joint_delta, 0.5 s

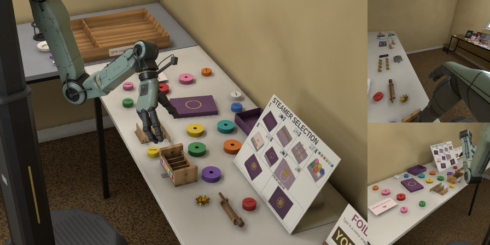R joints 57 8 124 -35 -105 86, 253 -475 254, 30 -38 -88, -87 -49 -9, 115, tips 19 -13 147, 30 125 149, 8 126 150, -13 48 81. Torso joints 736. Base. Camera -689 -1874 1390, 49 67 -55, 81 -59 0

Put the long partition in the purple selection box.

R495502495496500503500t500500500i500500500m500500500r500500499 B532500501
